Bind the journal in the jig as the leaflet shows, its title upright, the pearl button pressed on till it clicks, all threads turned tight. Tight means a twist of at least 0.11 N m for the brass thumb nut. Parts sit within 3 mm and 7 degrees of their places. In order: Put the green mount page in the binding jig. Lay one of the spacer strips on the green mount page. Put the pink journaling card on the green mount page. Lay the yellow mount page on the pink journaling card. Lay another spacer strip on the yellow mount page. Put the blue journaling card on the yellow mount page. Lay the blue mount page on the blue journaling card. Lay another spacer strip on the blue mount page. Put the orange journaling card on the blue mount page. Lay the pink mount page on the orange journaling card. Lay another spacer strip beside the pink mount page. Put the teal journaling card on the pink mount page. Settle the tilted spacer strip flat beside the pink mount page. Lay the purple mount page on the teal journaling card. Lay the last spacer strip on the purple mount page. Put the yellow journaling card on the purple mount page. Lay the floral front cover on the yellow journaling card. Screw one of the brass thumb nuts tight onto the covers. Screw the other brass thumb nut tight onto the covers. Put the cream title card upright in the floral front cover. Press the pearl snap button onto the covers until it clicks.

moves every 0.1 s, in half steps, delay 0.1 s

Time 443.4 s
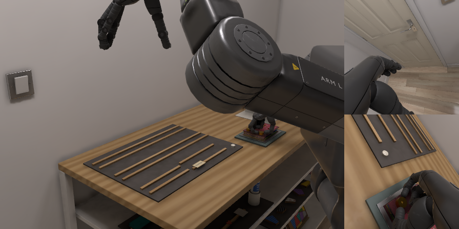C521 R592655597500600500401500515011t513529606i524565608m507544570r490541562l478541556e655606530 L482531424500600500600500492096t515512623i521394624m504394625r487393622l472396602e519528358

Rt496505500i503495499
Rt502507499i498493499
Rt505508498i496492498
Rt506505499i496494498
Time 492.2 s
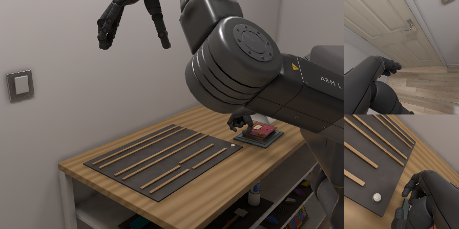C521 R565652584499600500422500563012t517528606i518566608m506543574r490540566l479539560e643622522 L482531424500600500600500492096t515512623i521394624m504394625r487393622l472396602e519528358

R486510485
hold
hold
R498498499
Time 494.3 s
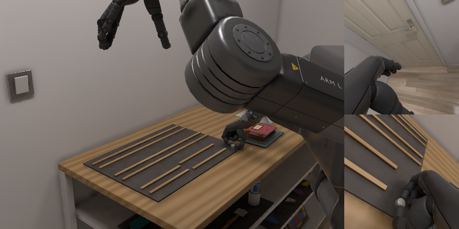C521 R561662580500600500423500564007t517530606i518561608m506543574r490540566l479539560e640625518 L482531424500600500600500492096t515512623i521394624m504394625r487393622l472396602e519528359

Rl501500497
Ri501496499m500500497r500500497
R498494499t500504499m500500497r500500497l501501497
R498490499i501495499m500500497
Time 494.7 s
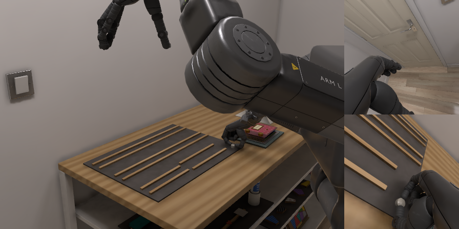C521 R561662580500600500423500564005t518532606i519560608m506543570r491540563l480539557e640625518 L482531424500600500600500492096t515512623i521394624m504394625r487393622l472396602e519528359

R498484499i501495498m500500497r500500497l500500498
R500476497t500504498i500494498m500500497r499500497l500500498
R500468497
R498464499m500500497r500501498l500501498
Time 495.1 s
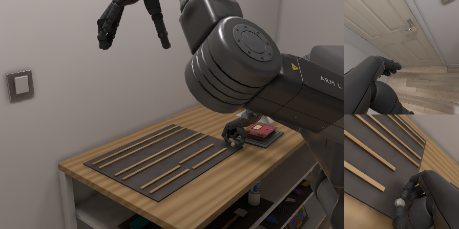C521 R561657580500600500423500564005t518532607i518560608m506543566r490540559l479540553e641624519 L482531424500600500600500492096t515512623i521394624m504394625r487393622l472396602e519528359

R498474499
hold
Rm500501498r499501499l500501499
hold
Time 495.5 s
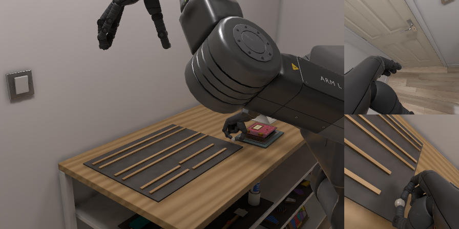C521 R560654580500600500423500564005t518532607i518560608m506544563r490541557l478541551e641623521 L482531424500600500600500492096t515512623i521394624m504394625r487393622l472396602e519528358

R501496498
R510488506498500499500m500501500r500501499l500501499
R525480517
R548464534497498497500
R565454547495498496500
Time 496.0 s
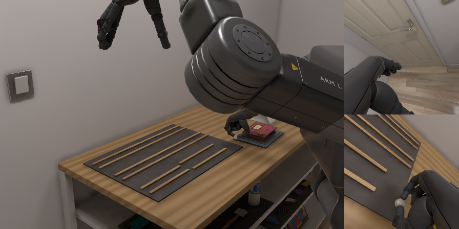C521 R568649586501600498422502563006t518532607i518560608m506545563r490542556l478542551e644620523 L482531424500600500600500492096t515512623i521394624m504394625r487393622l472396602e519528358

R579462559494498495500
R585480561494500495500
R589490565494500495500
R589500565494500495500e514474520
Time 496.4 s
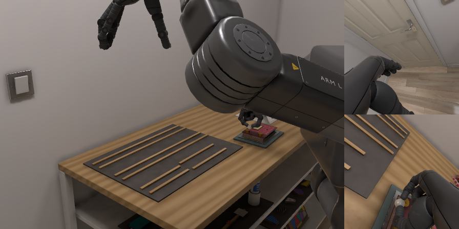C521 R584646597504600494422507563006t518532607i518560609m506545563r490542556l478542551e650612528 L482531424500600500600500492096t515512623i521394624m504394625r487393622l472396602e519528358

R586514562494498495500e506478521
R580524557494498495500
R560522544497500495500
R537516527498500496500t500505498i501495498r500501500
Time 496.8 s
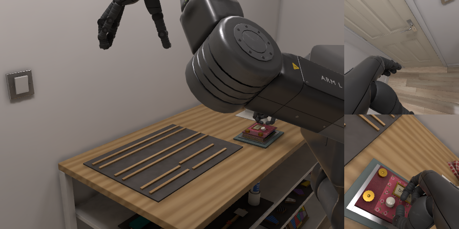C521 R601650610508599490422513561000t518535605i519555606m506545563r490542556l478542551e651608533 L482531424500600500600500492096t515512623i521394624m504394625r487393622l472396602e519528358

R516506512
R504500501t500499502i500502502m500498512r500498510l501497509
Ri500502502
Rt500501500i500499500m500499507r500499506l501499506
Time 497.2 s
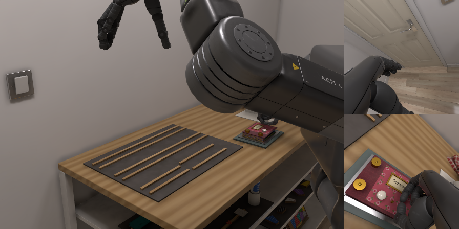C521 R603651611508599490422513561000t518536606i519555608m506543572r490540564l479539558e651608533 L482531424500600500600500492096t515512623i521394624m504394625r487393622l472396602e519528358

Rt499500500i499503500m500500502r500500502l500500502
R495492493503500503500t500494502i499509500m500501501
R491486486508498507500t500491502i499511500
R484482476511496509500i499508500
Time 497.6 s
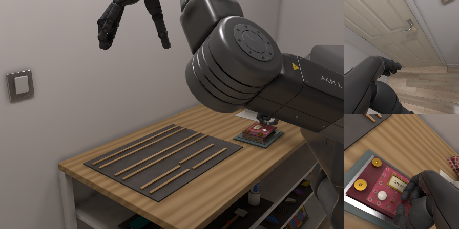C521 R602650610506599492421510561007t518531607i518563607m506544574r490540566l479539559e651609531 L482531424500600500600500492096t515512623i521394624m504394625r487393622l472396602e519528358

R478482467512496511500
R479488469509498508500t500499499
R483494474508498507500
R489498485
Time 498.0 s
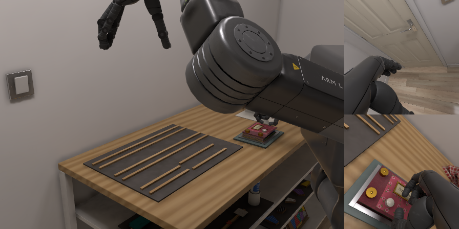C521 R598648604500600499420501560012t518528607i518566607m506544574r490540566l479539560e653612525 L482531424500600500600500492096t515512623i521394624m504394625r487393622l472396602e519528358

hold
hold
hold
R497510495
R494524492
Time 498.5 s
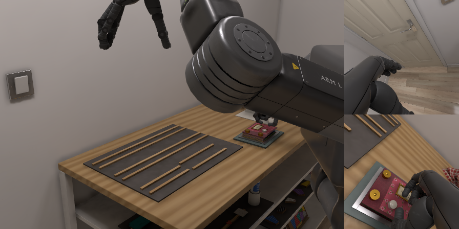C521 R597648604500600500420500559012t518528606i518566607m506544574r490540566l479539560e653613524 L482531424500600500600500492096t515512623i521394624m504394625r487393622l472396602e519528358

R495530493
R497526497
R498516499
hold
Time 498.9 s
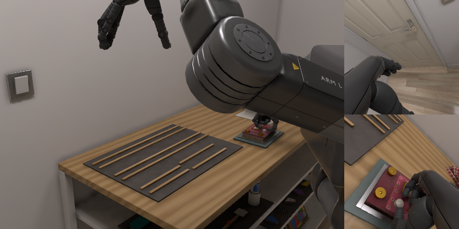C521 R597654603500600499420500559012t518528606i518566607m506544574r490540566l479539560e652615522 L482531424500600500600500492096t515512623i521394624m504394625r487393622l472396602e519528358

hold
Rt500503500i500498500
Rt500505500i500495500
hold
Ri501495500
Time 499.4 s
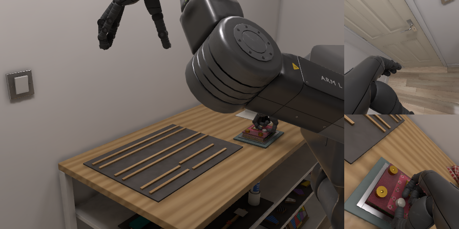C521 R597654603500600500420500559007t518531606i518563608m506544574r490540566l479539560e651615522 L482531424500600500600500492096t515512623i521394624m504394625r487393622l472396602e519528358

Ri501495500
Rt500498499i500499499m500500499
Rt500501498i500497498m500500497r500500498l500500498
Ri500498498r500500497l501500497
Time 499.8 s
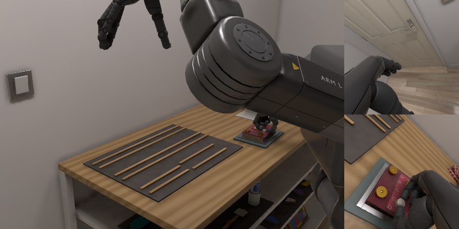C521 R597654603500600500420500559006t518531606i518561607m506544573r490540565l479539559e652615522 L482531424500600500600500492096t515512623i521394624m504394625r487393622l472396602e519528358

Rt500504499i500497499m500500497r500500497
R498494499m500500497r500500497l501501497
R498490499m500500497r500500497
R498484499t501504499i501496499m500500497r500500497l500500498
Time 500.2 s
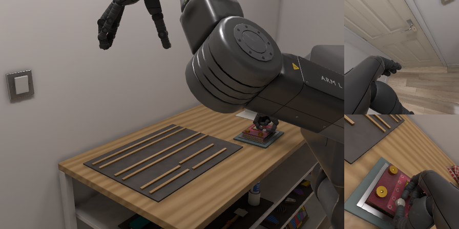C521 R597653603500600500420500559005t518532606i518560607m506544569r490540561l479540555e652614522 L482531424500600500600500492096t515512623i521394624m504394625r487393622l472396602e519528358

R497478497t501505498i501495499m500500497r500501497l500500498
R497476497
R498480499m500500497r500501498l500501498
R498488499
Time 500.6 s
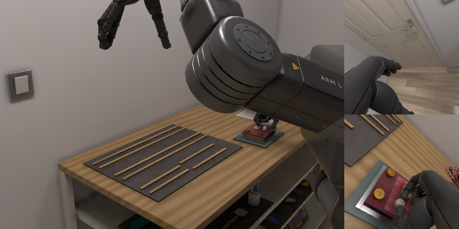C521 R597650603500600500420500560005t518532607i518560608m506544566r490541558l479540553e653613523 L482531424500600500600500492096t515512623i521394624m504394625r487393622l472396602e519528358

Rm500500497r500501498
Rm500501498l500501499
hold
hold
R503496505498500499500
